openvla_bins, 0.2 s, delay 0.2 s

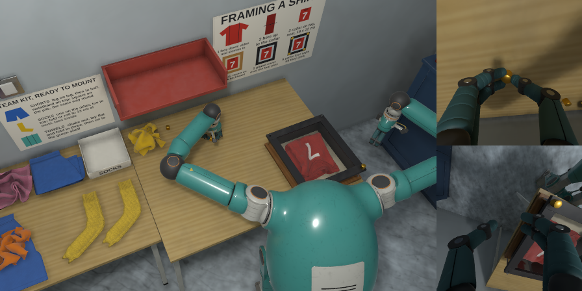R 677 -29 1675, -2 59 80, -64 61 -47, 39, tips 0 -29 145, 12 27 146, -12 27 147. L -36 -37 1807, -4 42 91, -99 12 -10, 6, tips 0 10 142, 12 -13 145, -12 -13 145. Base. Camera 1491, 1 -59 -81

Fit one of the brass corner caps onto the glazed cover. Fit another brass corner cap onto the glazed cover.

128 128 128 128 128 128 79 128 128 128 128 128 128 128 128 128 152 124 117 128 134 137 0 128 128 128 128 128 128 128 128 128 128 128 128
